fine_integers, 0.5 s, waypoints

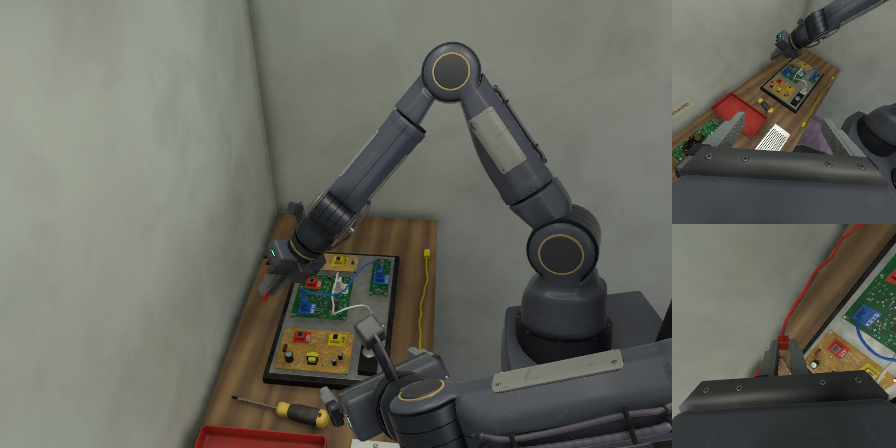R 571 -345 958, 60 -9 -80, -76 -39 -52, 14. L 429 62 1166, 14 -78 -61, -96 -27 13, 110. Base. Camera 496 543 1778, -6 -79 -61, -99 12 -5
57069,-34524,95794,-22599,15502,-8298,1398,42881,6203,116627,19338,-13747,8265,11000,0,0,0

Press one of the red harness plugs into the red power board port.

52196,-34553,95621,-25386,11749,-10771,0,42881,6141,116633,19336,-13749,8275,11000,13,52,2
